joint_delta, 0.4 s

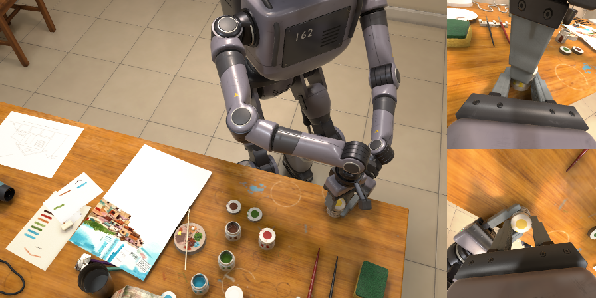R joints 77 20 -72 64 -107 97 38, 560 -168 58, -1 -1 -100, 3 -100 1, 42. L joints 47 -6 -51 52 -97 34 -56, 560 -165 19, 31 -88 -35, -94 -34 1, 43. Torso joints 268. Camera 936 -654 1055, -55 23 -80, 44 90 -4

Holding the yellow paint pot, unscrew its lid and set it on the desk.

R521502466494533484001490 L496500501503503498490490
